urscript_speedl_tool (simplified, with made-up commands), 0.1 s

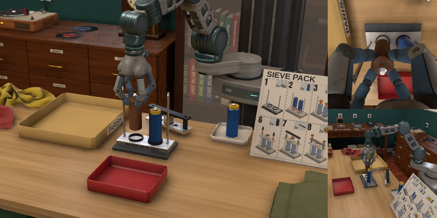R -90 600 1487, 0 100 0, 42 0 -91, 36, tips 0 -28 155, 28 0 156, 0 28 156, -27 0 156. Base. Camera 777, 0 39 92, 100 -1 0

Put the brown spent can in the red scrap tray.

speedl(in_tool([-0.005, 0.006, -0.194, -0.02, -0.05, 0.00]), a=5)
rq_move(221)
set_thumb([0.000, 0.000, 0.000])
set_index([0.000, 0.000, 0.000])
set_middle([0.000, 0.000, 0.000])
set_ring([0.000, 0.000, 0.000])
set_base([0.000, 0.000, 0.00])
